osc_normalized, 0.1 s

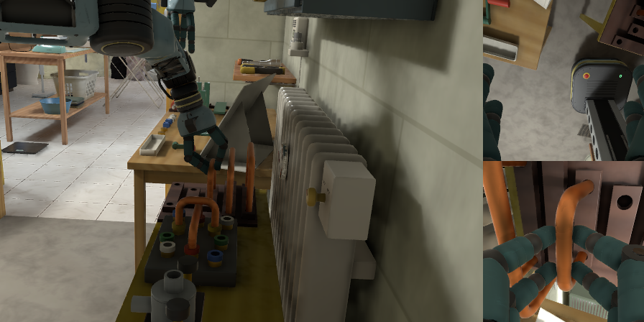R 550 41 798, 36 -11 -93, -89 26 -37, 9, tips 19 -12 130, 19 13 130, -19 13 130, -19 -12 130. L 513 289 1037, 0 0 -100, 0 -100 0, 112, tips 19 66 131, 19 -66 131, -19 -66 131, -19 66 131. Base. Camera 312 -932 1119, 29 91 -30, 96 -28 6

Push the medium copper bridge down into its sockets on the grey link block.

[0.002, 0.001, 0.035, 0.000, 0.000, 0.000, 1.00, 0.000, 0.000, 0.000, 0.000, 0.000, 0.000, 0.000, 0.000, 0.000, 0.000, 0.000, 0.000, 0.000, 0.000, 0.000, 0.000, 0.000, 0.000, -1.00, 0.000, 0.000, 0.000, 0.000, 0.000, 0.000, 0.000, 0.000, 0.000, 0.000, 0.000, 0.000, 0.000, 0.000, 0.000]
